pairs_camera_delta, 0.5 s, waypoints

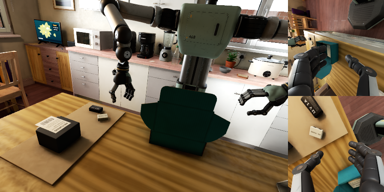R -121 10 794, -12 90 42, 73 -21 66, 67, tips 0 -44 145, 23 42 146, 0 41 146, -23 41 146. L 475 50 688, -72 47 51, 59 80 9, 49, tips 0 34 145, 23 -33 146, 0 -33 146, -23 -33 147. Base. Camera 1313, 9 -90 -43

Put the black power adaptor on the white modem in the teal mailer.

R: position x=-143 y=-16 z=+53 rotation rx=+3.3 ry=-24.2 rz=-12.5 grip=-1 thumb thumb_x=+0 thumb_y=+1 thumb_z=+0 index index_x=+0 index_y=+0 index_z=+0 middle middle_x=+0 middle_y=+0 middle_z=+0 ring ring_x=+0 ring_y=+0 ring_z=+0 | L: position x=-1 y=-1 z=+0 grip=+1 thumb thumb_x=+0 thumb_y=+1 thumb_z=+0 index index_x=+0 index_y=+0 index_z=+0 middle middle_x=+0 middle_y=+0 middle_z=+0 ring ring_x=+0 ring_y=+0 ring_z=+0 | base forward=+0 left=+0 turn_left=+0.0
